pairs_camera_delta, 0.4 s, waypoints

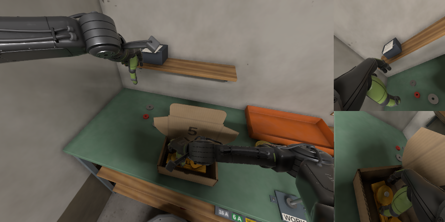R 45 206 578, 0 73 69, -48 -60 64, 70, tips 15 4 124, 24 89 126, 7 89 125, -10 41 60, -22 40 55. L -112 -148 478, 1 48 88, -5 88 -47, 75, tips 15 -2 124, 24 -91 125, 6 -92 125, -10 -40 66, -21 -39 60. Base. Camera 594, 0 -72 -69

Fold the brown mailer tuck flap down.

R: position x=-1 y=-68 z=-76 rotation rx=-1.7 ry=-2.3 rz=+2.6 grip=+1 thumb thumb_x=+0 thumb_y=+0 thumb_z=+0 index index_x=+0 index_y=-1 index_z=+0 middle middle_x=+0 middle_y=+0 middle_z=+0 ring ring_x=+0 ring_y=-1 ring_z=+5 little little_x=+1 little_y=-1 little_z=+5 | L: position x=+0 y=+0 z=+0 grip=-1 thumb thumb_x=+0 thumb_y=+1 thumb_z=+0 index index_x=+0 index_y=+0 index_z=+0 middle middle_x=+0 middle_y=+0 middle_z=+0 ring ring_x=+0 ring_y=+0 ring_z=+0 little little_x=+0 little_y=+0 little_z=+0 | base forward=+0 left=+0 turn_left=+0.0
